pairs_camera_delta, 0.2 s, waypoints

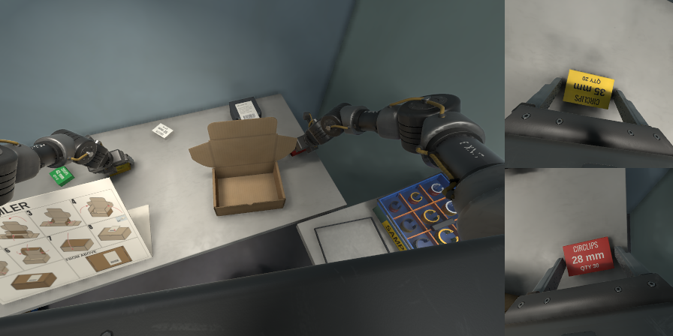R 192 -88 933, -20 17 96, 88 -39 25, 91. L -534 -7 881, -18 17 97, 90 -36 23, 97. Base. Head -9 57. Camera 756, 0 -54 -84

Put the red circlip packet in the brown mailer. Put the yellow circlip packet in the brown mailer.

R: position x=+0 y=+0 z=+0 rotation rx=+0.1 ry=+0.0 rz=+0.0 grip=-2 | L: position x=+0 y=+0 z=+0 rotation rx=+0.0 ry=+0.0 rz=+0.1 grip=-3 | base forward=+0 left=+0 turn_left=+0.0
